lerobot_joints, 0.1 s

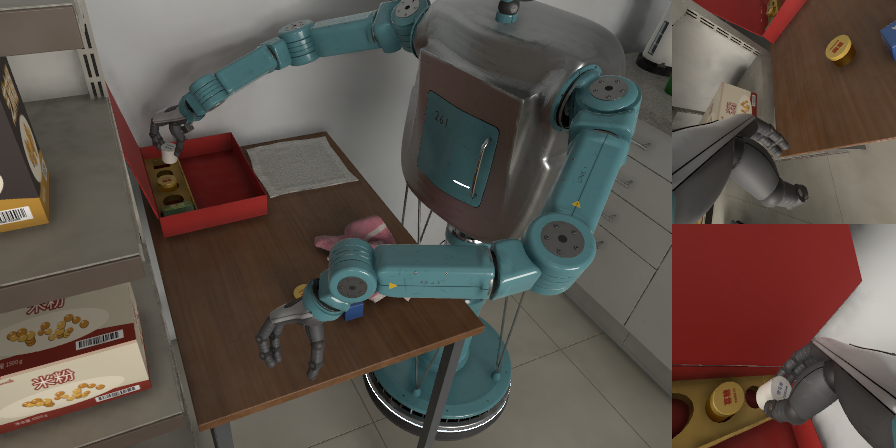R joints 61 59 -64 77 27 -71 84, 570 -547 113, 8 -15 -99, 54 -83 17, 32, tips 15 21 124, 21 69 125, 4 69 125. L joints 75 30 -73 68 70 -56 -37, 636 188 114, 22 30 -93, -42 89 18, 57, tips 15 -11 124, 21 -82 125, 4 -82 125. Torso joints 318. Base. Camera 889 636 827, -46 -63 -63, -83 56 4
{"right_j1.pos": 60.6, "right_j2.pos": 58.6, "right_j3.pos": -63.7, "right_j4.pos": 76.6, "right_j5.pos": 26.6, "right_j6.pos": -71.0, "right_j7.pos": 83.9, "right_grip.pos": 34, "right_thumb_x.pos": 15.5, "right_thumb_y.pos": 21.5, "right_thumb_z.pos": 124.5, "right_index_x.pos": 20.9, "right_index_y.pos": 68.5, "right_index_z.pos": 125.3, "right_middle_x.pos": 4.4, "right_middle_y.pos": 69.1, "right_middle_z.pos": 125.1, "left_j1.pos": 74.6, "left_j2.pos": 30.1, "left_j3.pos": -73.4, "left_j4.pos": 68.0, "left_j5.pos": 69.8, "left_j6.pos": -55.8, "left_j7.pos": -36.9, "left_grip.pos": 59, "left_thumb_x.pos": 15.0, "left_thumb_y.pos": -10.5, "left_thumb_z.pos": 124.0, "left_index_x.pos": 21.0, "left_index_y.pos": -82.4, "left_index_z.pos": 125.2, "left_middle_x.pos": 4.1, "left_middle_y.pos": -82.3, "left_middle_z.pos": 125.5, "t1.pos": 318.0, "forward.pos": 0.0, "left.pos": 0.0, "turn_left.pos": 0.0}

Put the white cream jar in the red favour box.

{"right_j1.pos": 60.8, "right_j2.pos": 54.4, "right_j3.pos": -63.8, "right_j4.pos": 66.7, "right_j5.pos": 25.1, "right_j6.pos": -67.2, "right_j7.pos": 84.1, "right_grip.pos": 18, "right_thumb_x.pos": 16.8, "right_thumb_y.pos": 35.5, "right_thumb_z.pos": 121.4, "right_index_x.pos": 20.8, "right_index_y.pos": 59.3, "right_index_z.pos": 123.5, "right_middle_x.pos": 4.8, "right_middle_y.pos": 64.5, "right_middle_z.pos": 123.3, "left_j1.pos": 74.6, "left_j2.pos": 30.1, "left_j3.pos": -73.4, "left_j4.pos": 68.1, "left_j5.pos": 69.8, "left_j6.pos": -55.8, "left_j7.pos": -36.9, "left_grip.pos": 59, "left_thumb_x.pos": 14.7, "left_thumb_y.pos": -10.4, "left_thumb_z.pos": 123.9, "left_index_x.pos": 21.0, "left_index_y.pos": -82.6, "left_index_z.pos": 125.2, "left_middle_x.pos": 4.1, "left_middle_y.pos": -82.0, "left_middle_z.pos": 125.5, "t1.pos": 317.8, "forward.pos": 0.0, "left.pos": -0.1, "turn_left.pos": 0.0}
